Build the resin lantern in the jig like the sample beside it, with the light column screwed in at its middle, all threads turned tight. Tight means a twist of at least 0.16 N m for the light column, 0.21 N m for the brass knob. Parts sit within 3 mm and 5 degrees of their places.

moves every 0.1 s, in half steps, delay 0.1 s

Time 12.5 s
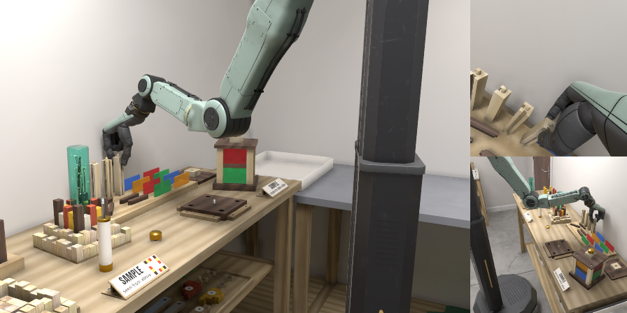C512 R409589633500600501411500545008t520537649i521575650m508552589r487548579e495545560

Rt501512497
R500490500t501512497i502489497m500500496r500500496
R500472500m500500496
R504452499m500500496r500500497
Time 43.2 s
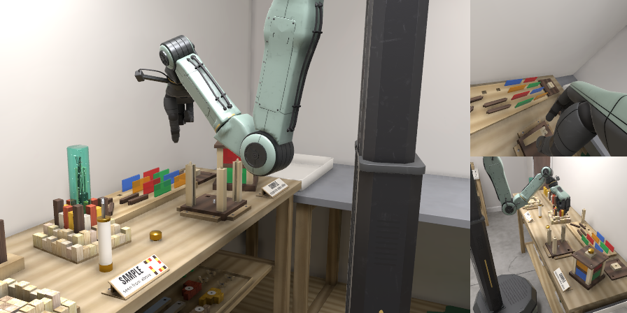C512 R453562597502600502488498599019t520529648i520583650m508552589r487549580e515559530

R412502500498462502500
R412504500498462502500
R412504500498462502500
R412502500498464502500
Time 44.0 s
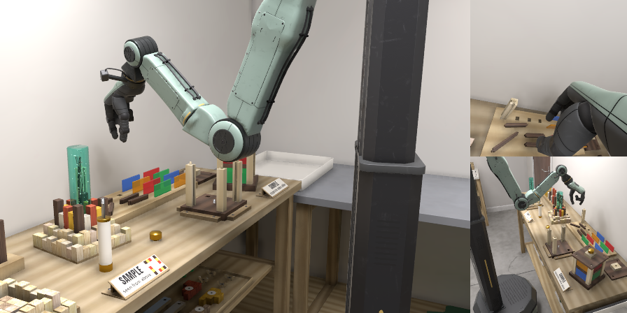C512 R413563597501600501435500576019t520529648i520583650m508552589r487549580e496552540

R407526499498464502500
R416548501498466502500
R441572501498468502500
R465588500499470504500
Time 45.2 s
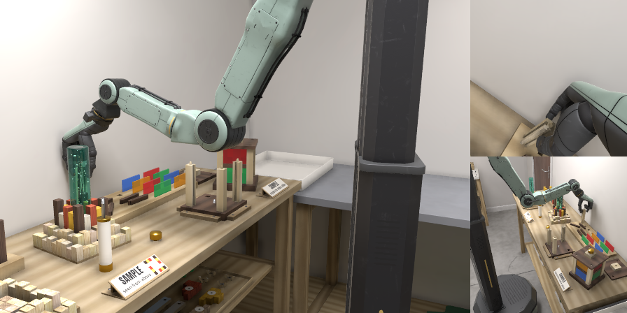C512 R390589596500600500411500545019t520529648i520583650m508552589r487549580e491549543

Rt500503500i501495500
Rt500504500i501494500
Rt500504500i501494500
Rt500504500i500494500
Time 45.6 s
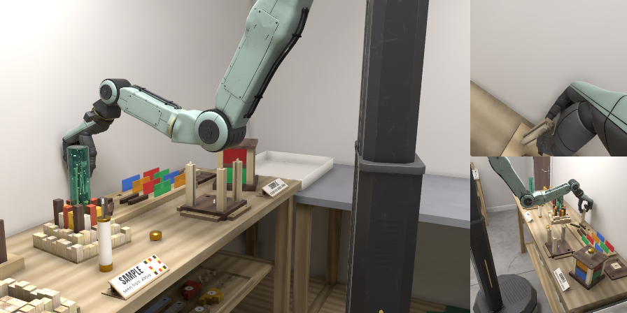C512 R390589596500600500411500545014t520532648i521578650m508552589r487549580e491549543

Rt500503500i500494500
Rt499503500i500494500
Rt499500500i500499500
Rt500504499i501495498r500500499
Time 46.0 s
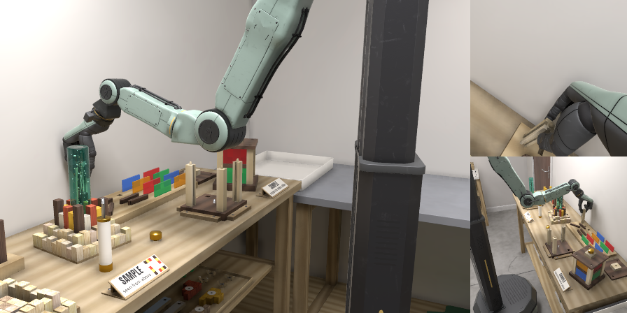C512 R390589596500600500411500545009t519534649i521573651m508552589r487549580e491549543

Rt501509498i501491497m500500497r500500497
Rt502513497i502487496m500500496r500500496
R500488500
R500470500t502513496m500500496r500500497
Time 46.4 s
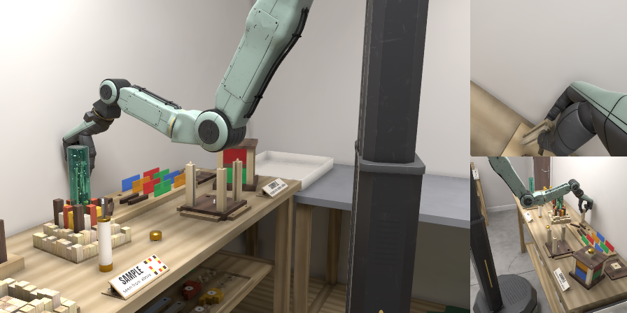C512 R390589596500600500411501545007t519535648i521571650m508553586r487549576e491549543

R505450503m500500496r500500497
R515438505t502513497i502488496m500500496r500500497
R536440514m500500496r500501497
R562448527500500500500m500500496r500501497
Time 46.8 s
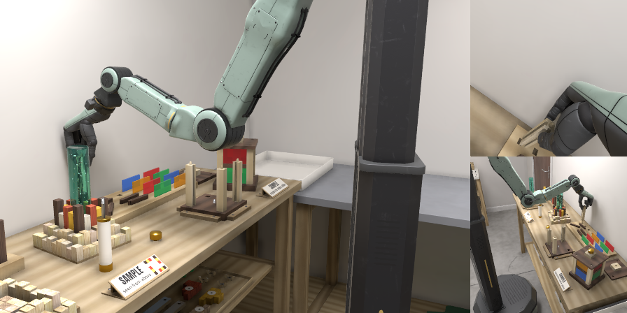C512 R393578597500600500411500545007t520536648i521571650m508553581r487549573e491549545

R582466535
R595484538m500501497r500501497
R599492539
R599496539500502500500
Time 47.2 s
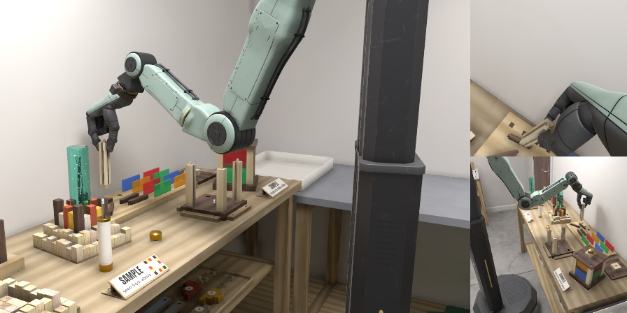C512 R411571605499600500411499545007t520536648i521571650m508553577r487550569e501552546

R600498541m500500499r500501498
R600498541
R600496541
R599498539500502500500
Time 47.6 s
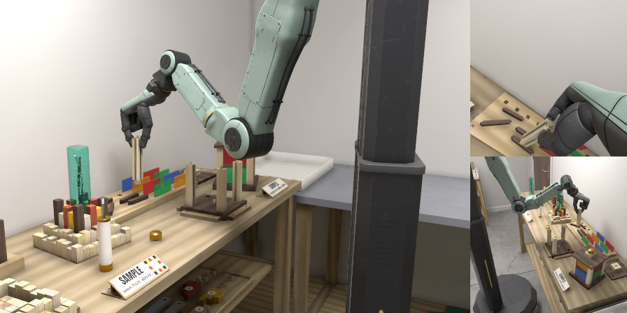C512 R433570614499600501411498546007t520536648i521571650m508554576r487551567e511555545

R600498541
R600496541
R599496539
R597500539
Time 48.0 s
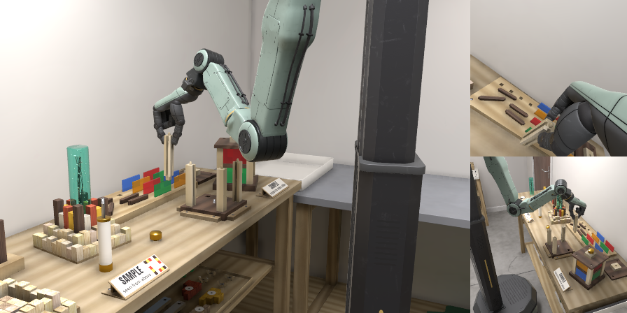C512 R455569623498600501411498546007t520536648i521571650m508554576r487551567e519556546

R593510538500502500500
R586522536
R568540528
R541556517
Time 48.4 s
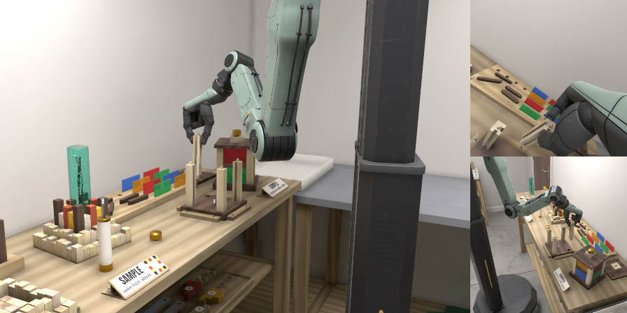C512 R475573631497600501412497547007t519536648i521571650m508554576r487551567e525557547

R518556506
R504542501
R500524500
hold
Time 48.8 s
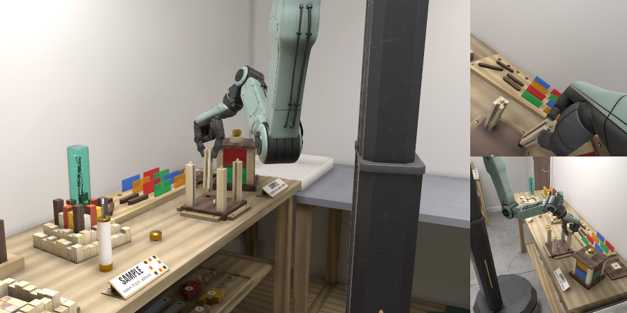C512 R479584633497600500412498547007t520536648i521571650m508554576r487551567e526558544

hold
hold
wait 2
R498500500500502500500
R498500500500504498500
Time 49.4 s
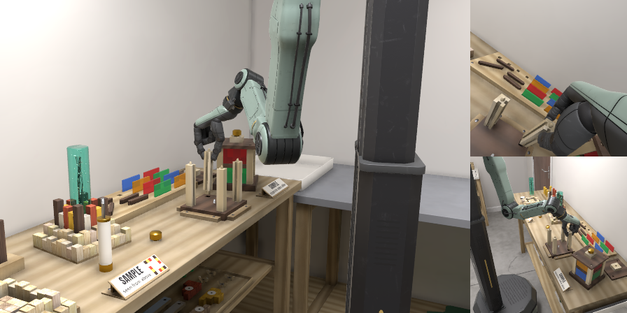C512 R479584633498600501412498547007t520536648i521571650m508554576r487551567e526558544

R498502500500504498500t503513496
R498502500500504498500
R498502498500504498500
R498502498500504498500
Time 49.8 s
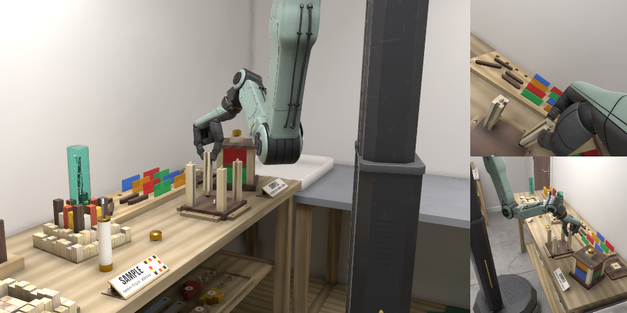C512 R479585633499600500413499550007t520536648i521571650m508554576r487551567e526558543

R500504500500504498500
R500506500500502498500
R500508500
R500510500
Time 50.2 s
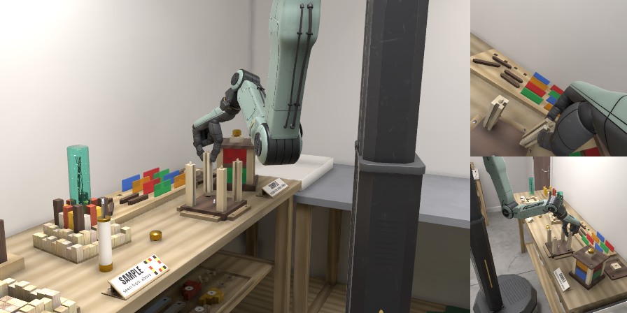C512 R479586633501600500414500552007t520536648i521571650m508554576r487551567e526558543

R500510500
R500498500
hold
hold
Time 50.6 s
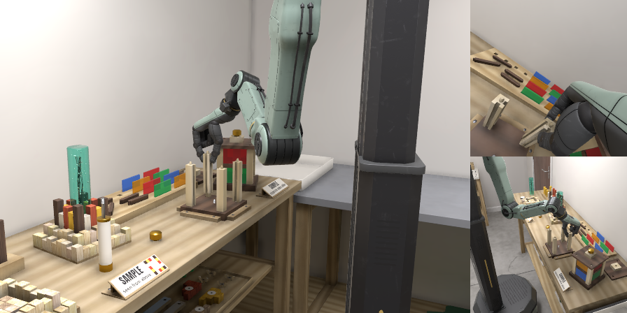C512 R479586633501600500414500552007t521536648i521571650m508554576r487551567e526558543

hold
hold
hold
R500492500
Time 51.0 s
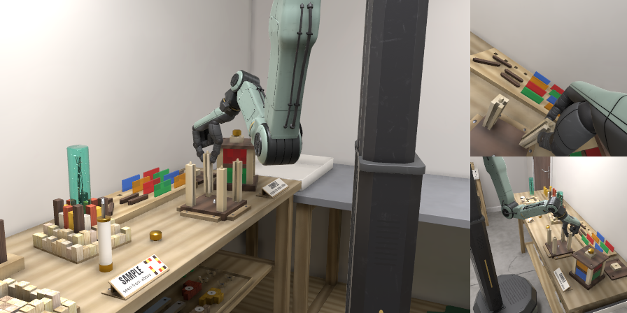C512 R479586633501600500414500552007t521536648i521571650m508554576r487551567e526558543

R500488500
R500490500
hold
hold
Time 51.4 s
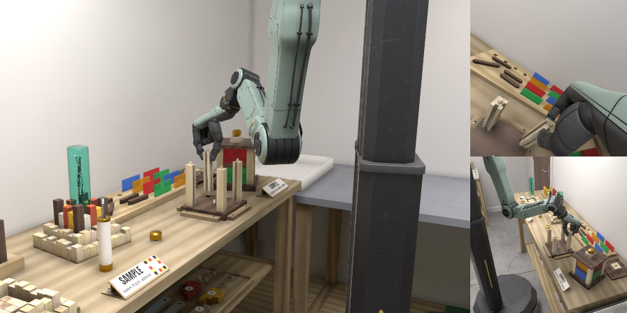C512 R479584633501600500414500552007t521536648i521571650m508554576r487551567e525558543

hold
hold
R500502500500498502500
R500504500
R502504500500498502500
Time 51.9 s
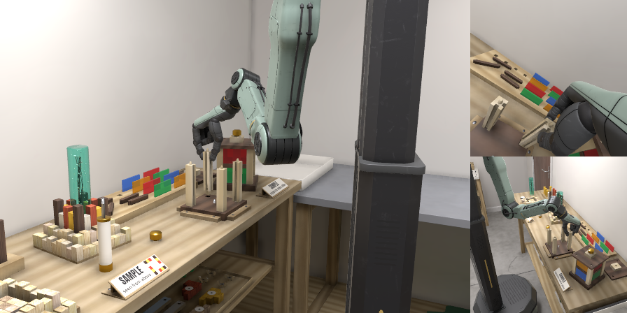C512 R478585633500600500414500551007t521536648i521571650m508554576r487551567e526558543

R502504500500496502500
R500504500
R500506500
R500510498
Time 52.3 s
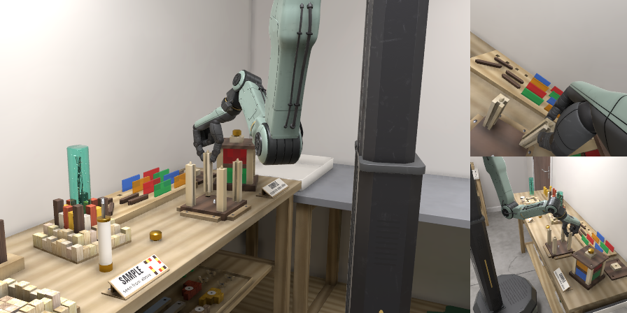C512 R479586633499600500413499549007t521536648i521571650m508554576r487551567e526558543

R500510498
R500510500
R500510500
R500510500
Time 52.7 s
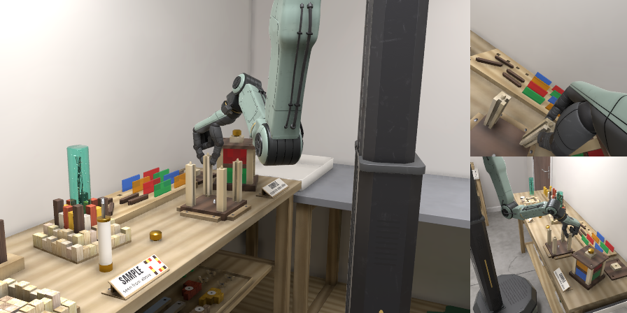C512 R479588633499600500413499549007t521536648i521571650m508554576r487551567e526558542

R500510500
hold
hold
R500502500t501509498i501491497
Rt500503499i500497499
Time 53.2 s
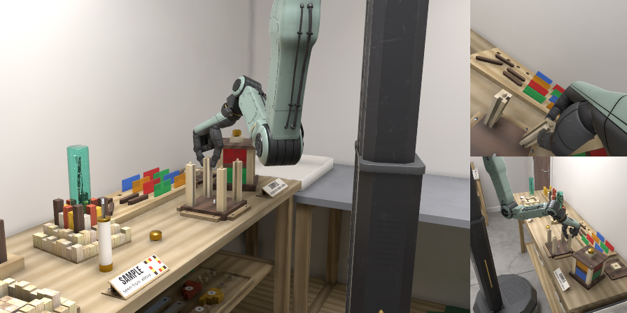C512 R479590633499600501413499549008t520535648i521572650m508554576r487551567e526558542

Rt500499500i500501500
hold
Rt500499500
Ri500501500
Rt500497500i499503500
Rt500493500i499509499m500499503r500499504
Ri499509499m500500505r500497507
Rt499497500i499506500m500497507r500497508
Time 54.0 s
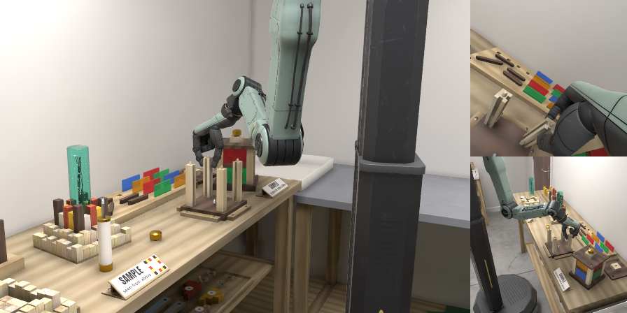C512 R479590633499600500413499549017t520530648i520579650m508553578r487550569e526558542

Rm499499508r500499507
Rt500502501m500498505r500500505
Rt500502500m500500503r500500504
Rt500501500m500500503
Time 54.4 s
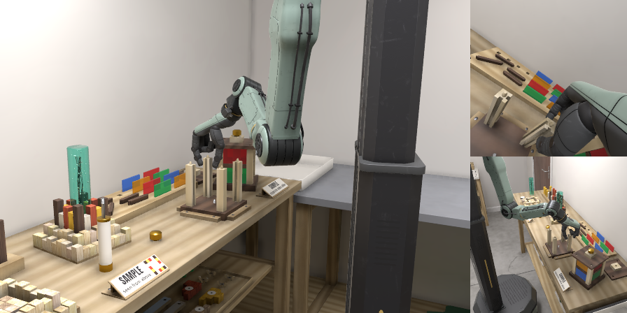C512 R479590633499600500413499549019t520529649i520583650m508551586r487548578e526558542

hold
R500496500m500501502
R500484500m500501502
R500470500
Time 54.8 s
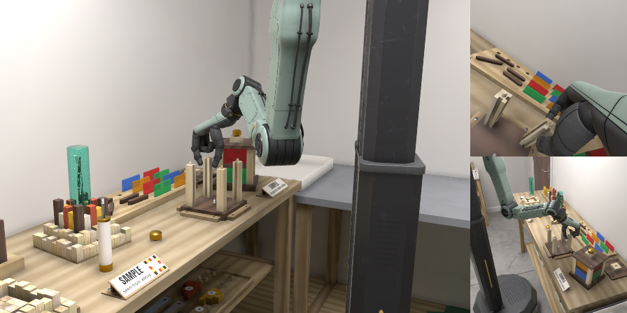C512 R479588633499600501413499549019t520529648i520583650m508551588r487548579e526558542

R500460500m500501501
R500456500
R500462498500498500500
R500472498
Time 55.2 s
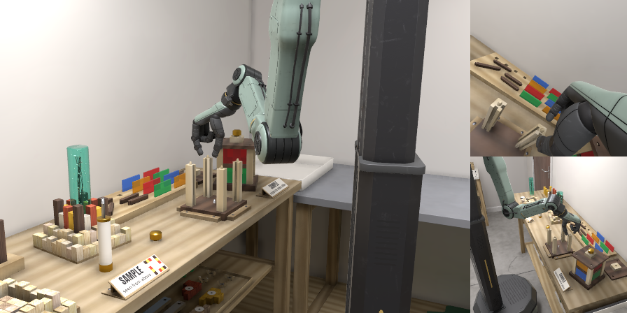C512 R479580633499600501413499549019t520529648i520583650m508552589r487548579e525557545

R500484500
hold
hold
hold
Rt500499500i500502500m499500501
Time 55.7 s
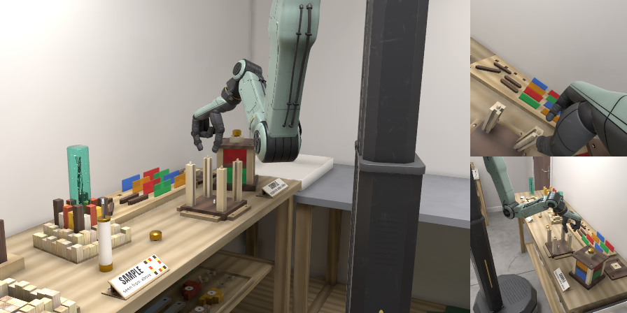C512 R479578633499600501413499549019t520529648i520583650m508552589r487548579e525557546

Rt499490502i500512502m499501511
Rt499475502i505527502m498516539
Rt500468501i509536500m497551556
Rt501469497i507525498m499567545
Rt501480497i506514498m502549520
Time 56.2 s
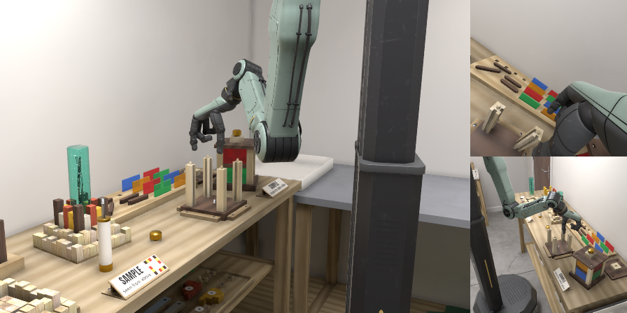C512 R479578633499600501413499549078t519501651i526615651m505582641r487548579e525557546

Ri503507499m503526502
Rt500496499m502512500
hold
hold
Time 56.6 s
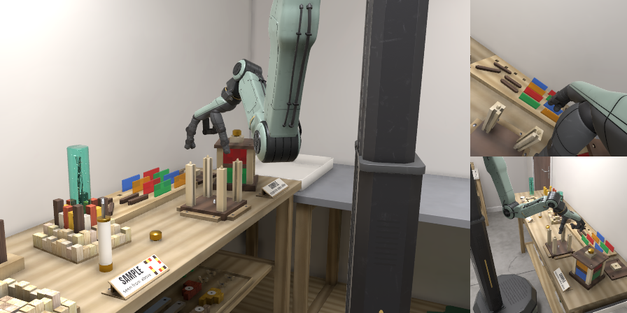C512 R479578633499600501413499549115t520487647i530624650m508624650r487548579e525557546

hold
R500494500
R500482500e500482498
R500468500e502466498
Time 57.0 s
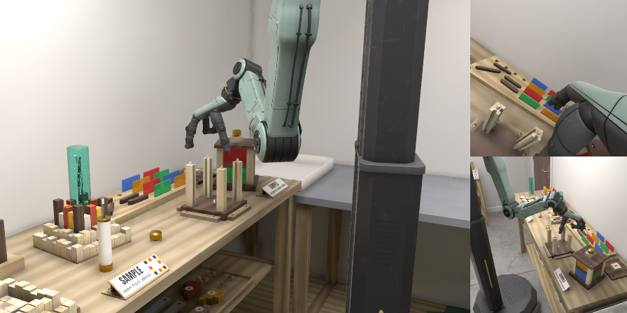C512 R479576633499600501413499549115t520487647i530624650m508625650r487548579e525555546

R500466500e502464498
R500476500e502474498
hold
hold
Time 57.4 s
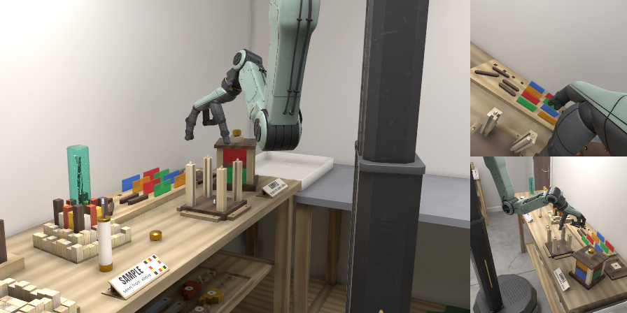C512 R479570633499600501413498549115t520487647i530624650m508625650r487548579e525549546

hold
R500498500
hold
R500498498t500507501i501498500m500498499
R496492499t500510501i501495500m500495499
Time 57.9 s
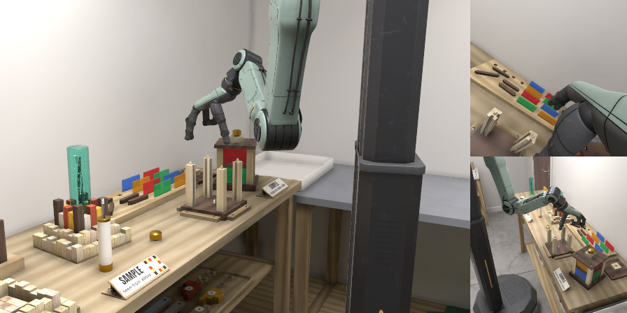C512 R479570633499600501413499549115t520488648i530623650m508625650r487548579e525550546

R492488500500500502500t500512501i500493500m500492500
R490488502t500511500i500494498m500490500
R488490503t499511500i500495498m500489500
R482496502502500502500t499511500i500494499m500489500
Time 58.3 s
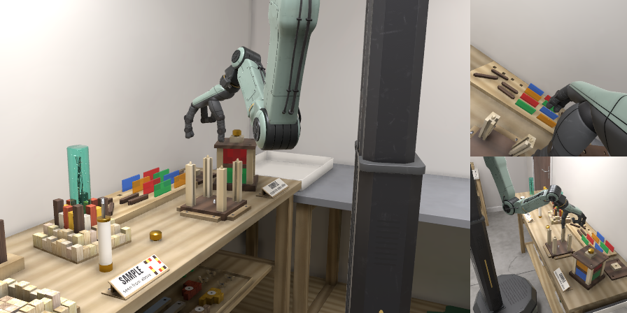C512 R476568633498600501413498549090t520504649i530612650m508613649r487548579e524549547

R476502501t500511500i500493500m500489500
R471508500500500502500t500511500i500490500m500489500
R470512503501498504500t500510500i500490500m500489500
R468516503t500510500i500489500m500489500
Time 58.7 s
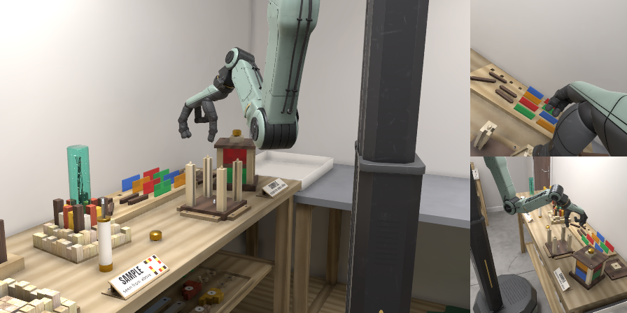C512 R470569634496600502413496548064t519517649i530602650m508599650r487548579e523549547

R467516501503498503500t500508500i500489500m500489500
R466520504t500508500i500489500m500489500
R464524502503500503500t500508500i500489500m500489500
R464524502503500505500t500509500i500489500m500489500
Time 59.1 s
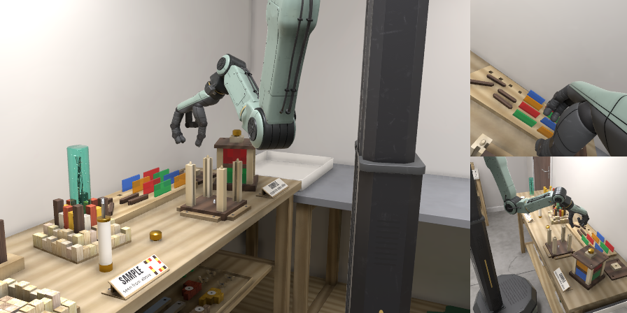C512 R462574634494600503412493547040t519527649i530588650m508585650r487548579e521549547

R466524502t500509500i500489500m500489500
R466526504503498503500t500509500i500489500m500495500
R466526504503498505500t500504500i500495500m500495500
R466526504t500503500i500496500
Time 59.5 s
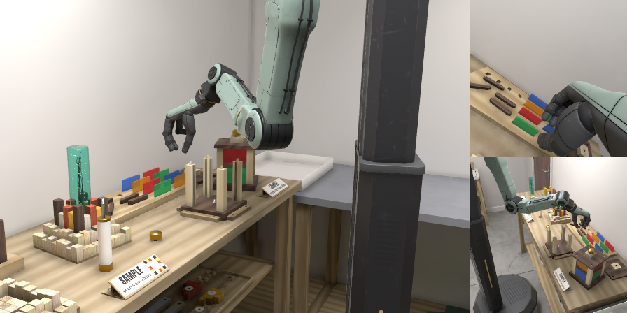C512 R454580635491599505412490546019t519537649i530575650m508576650r487548579e520549546

R467528501503498503500t500503499i500498499
R469530501503498505500t500501500i500499500
R472534502t500501500
R474534502501500504500
